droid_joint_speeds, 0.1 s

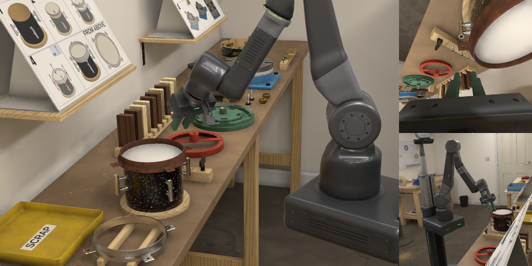R joints -32 25 124 -83 29 -51, 482 130 1026, 60 -19 -78, 36 93 4, 22. Torso joints 509. Base. Camera -594 1350 1618, 60 -72 -36, -78 -63 -3

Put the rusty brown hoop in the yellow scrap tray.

[-0.28, 0.00, 0.16, -0.48, 0.23, 0.36, 0.80, 0.000, 0.000, 0.000, 0.00]
